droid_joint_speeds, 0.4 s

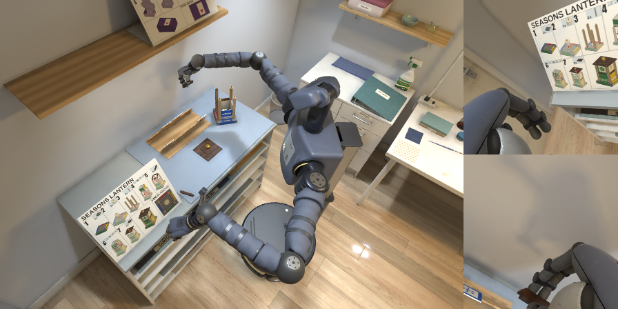R joints 102 63 -101 74 64 -71 59, 628 -534 316, 0 0 -100, 73 -69 0, 7, tips 15 35 124, 23 57 125, 6 57 126, -10 43 56, -22 42 51. L joints 101 71 -95 107 72 -64 40, 562 347 318, 0 0 -100, -100 1 0, 25, tips 15 -27 124, 24 -67 125, 7 -67 125, -10 -41 66, -22 -39 59. Torso joints 790. Base. Camera 412 801 1415, -3 -61 -79, -100 0 4

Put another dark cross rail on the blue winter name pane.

[0.00, -0.01, 0.00, -0.01, 0.00, 0.00, 0.00, 1.00, 0.003, 0.000, 0.000, 0.000, 0.000, 0.000, 0.000, 0.000, 0.000, 0.000, 0.000, 0.000, 0.000, 0.000, 0.000, 0.00, 0.00, 0.00, 0.00, 0.00, 0.00, 0.00, 0.74, 0.000, 0.000, 0.000, 0.000, 0.000, 0.000, 0.000, 0.000, 0.000, 0.000, 0.000, 0.000, 0.000, 0.000, 0.000, 0.000, 0.001, 0.000, -0.589]
